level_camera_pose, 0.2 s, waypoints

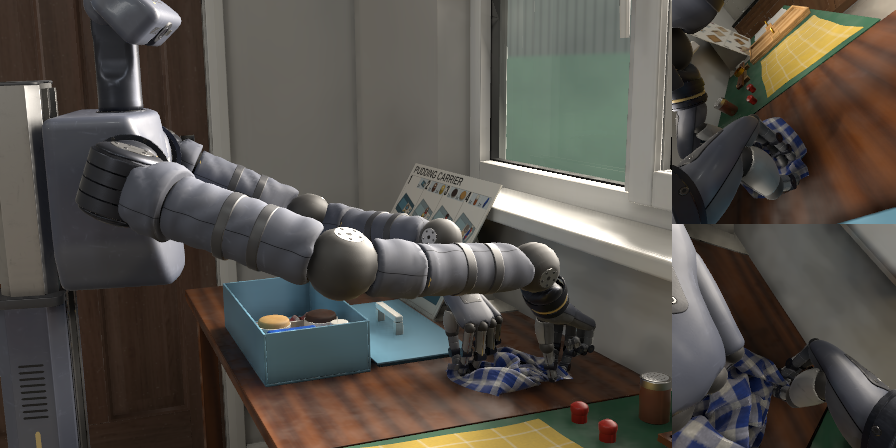R 341 492 1261, 1 100 1, 67 -1 75, 0, tips 14 33 126, 24 48 125, 6 48 126, -10 40 66, -21 39 60. L 200 494 1285, 1 100 -1, -39 1 92, 15, tips 14 -16 124, 23 -47 124, 6 -45 125, -10 -40 66, -21 -39 59. Base. Camera 508, -1 19 98, 100 3 0
R585623565501600501567499575000t500500500i500500500m500500500r500500500l500500500 L550623571501600499461501592015t500500500i500500500m500500500r500500500l500500500 B500500500

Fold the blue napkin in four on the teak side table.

R586625565501600501567499575000t504532487i495487494m498486492r500500497l501500497 L550625571501600499461501592000t503465491i497510495m498512492r500500497l500500497
